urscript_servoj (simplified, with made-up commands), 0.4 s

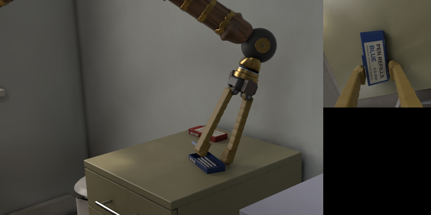R joints -4 60 66 -10 78 71, 995 9 45, -39 -20 -90, 80 40 -44, 61. Camera 1046 -1407 555, -13 96 -25, 99 12 -5
servoj([-0.0669, 1.0513, 1.1542, -0.1795, 1.3631, 1.2442])
rq_move(145)

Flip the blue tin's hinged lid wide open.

servoj([-0.0182, 0.9172, 1.3927, -0.0380, 0.9938, 1.1515])
rq_move(172)
